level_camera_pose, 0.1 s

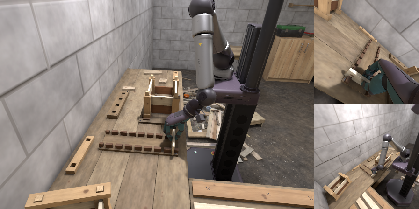R 87 555 651, 0 100 0, -100 0 8, 6, tips 15 36 124, 24 56 126, 7 56 125, -10 40 63, -21 40 57. Base. Camera 606, 1 51 86, 100 -3 0
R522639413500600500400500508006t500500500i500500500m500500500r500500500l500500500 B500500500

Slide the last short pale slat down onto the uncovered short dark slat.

R521638413500600500400500508000t501512496i498493497m499494497r500500498l501501498
